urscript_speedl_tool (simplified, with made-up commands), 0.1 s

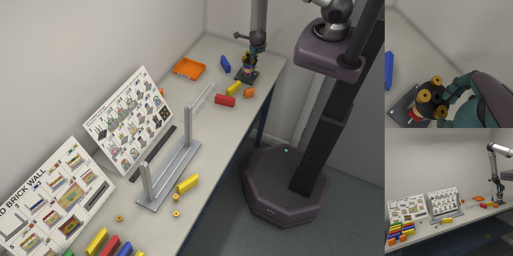R 321 1092 1427, 0 100 1, 31 -1 95, 30, tips 15 24 124, 24 70 125, 7 69 125, -10 40 66, -21 39 60. Base. Camera 1258, 0 76 65, 100 0 0

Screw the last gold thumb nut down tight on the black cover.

speedl(in_tool([-0.002, 0.006, 0.036, -0.01, -0.04, -0.47]), a=5)
rq_move(174)
set_thumb([0.000, 0.000, 0.000])
set_index([0.000, 0.000, 0.000])
set_middle([0.000, 0.000, 0.000])
set_ring([0.000, 0.000, 0.000])
set_little([0.000, 0.000, 0.000])
set_base([0.000, 0.000, 0.00])
